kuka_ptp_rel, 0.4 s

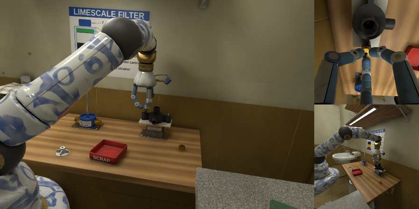R joints 61 50 59 70 -42 82 -150, 534 -283 124, -1 0 -100, -80 60 0, 10, tips 0 -13 144, 12 6 145, -11 6 145. Torso joints 453. Base. Camera -298 -274 414, 95 -7 -32, -5 -100 7

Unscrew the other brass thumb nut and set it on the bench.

PTP_REL {A1 0.93, A2 1.38, A3 2.92, A4 0.16, A5 -2.54, A6 1.11, A7 -13.71}
GRIP(27.8)
SET_torso({t1 0.8})
